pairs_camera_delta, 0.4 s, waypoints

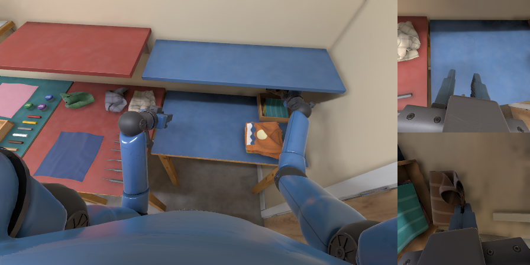R 453 -233 870, 12 -65 75, 4 -75 -66, 4. L -139 -69 706, 25 -19 95, 93 31 -19, 31. Base. Camera 1585, 0 -52 -86

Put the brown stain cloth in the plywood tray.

R: position x=+2 y=+3 z=+18 rotation rx=-2.3 ry=+0.0 rz=+0.1 grip=-4 | L: position x=+0 y=+0 z=+0 | base forward=+0 left=+0 turn_left=+0.0
